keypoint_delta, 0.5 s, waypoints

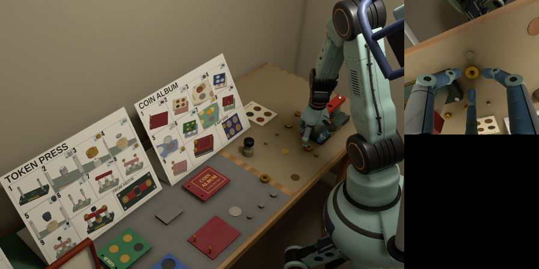R 379 1082 1250, 0 100 0, -100 -1 5, 46, tips 0 -31 146, 27 16 146, -27 16 146. Base. Camera 1132, 0 65 76, 100 0 0

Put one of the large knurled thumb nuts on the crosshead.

R499534501504499500495499501t500500500i500500500m500500500
